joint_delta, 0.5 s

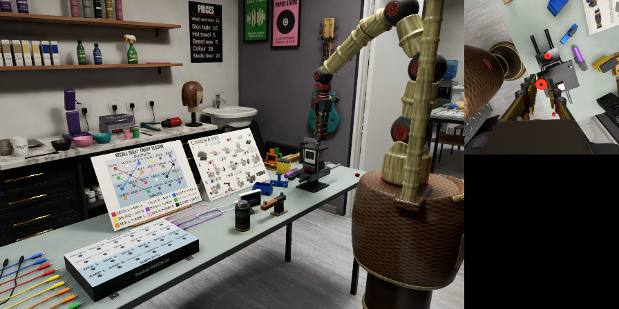R joints 18 -8 28 110 0 50 -82, 445 -134 277, 0 0 -100, 90 -44 1, 23. Torso joints 242. Base. Camera -240 1340 629, 61 -74 -27, -77 -64 -1

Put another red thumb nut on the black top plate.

R501503504501503491497489 B500500500
